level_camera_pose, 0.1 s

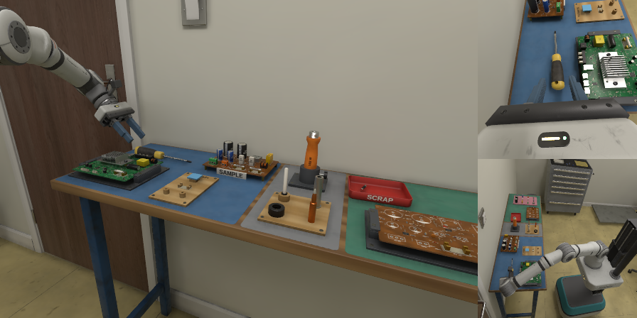R -330 229 846, 67 71 -23, -34 1 -94, 46. Base. Camera 294, 1 33 94, 100 -2 0
R418557462567571477466501406046 B500500500

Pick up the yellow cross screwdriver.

R418557461567571477467501406046
